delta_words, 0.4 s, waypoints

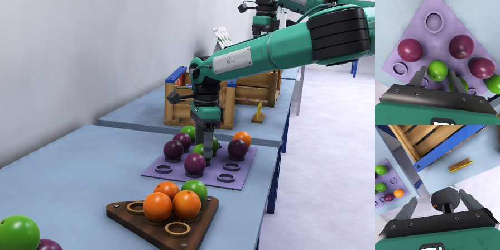R 257 149 1486, 0 100 0, 49 0 87, 110. L 57 367 1100, 0 100 1, -27 -1 96, 62. Camera 415, 1 27 96, 100 -4 0

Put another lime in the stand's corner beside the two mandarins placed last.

R right 0 tipaway 0 L down 11 tipaway 0 close 6
